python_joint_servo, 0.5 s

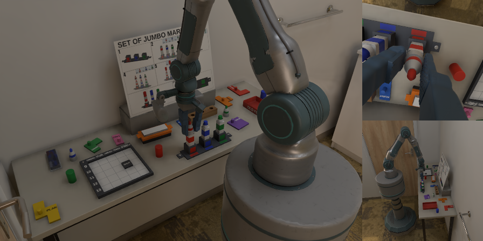R joints 4 31 132 -1 16 15, 420 -30 105, 0 -1 -100, 32 95 -1, 26. Torso joints 251. Base. Camera -233 610 784, 60 -56 -57, -70 -72 -2
arm.servo_j([0.074, 0.549, 2.306, -0.019, 0.286, 0.266])
arm.gripper.move(0.026)
torso.move(0.251)
base.move(0.000, 0.000, 0.000)

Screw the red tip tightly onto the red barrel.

arm.servo_j([0.104, 0.566, 2.268, 0.004, 0.316, 1.378])
arm.gripper.move(0.016)
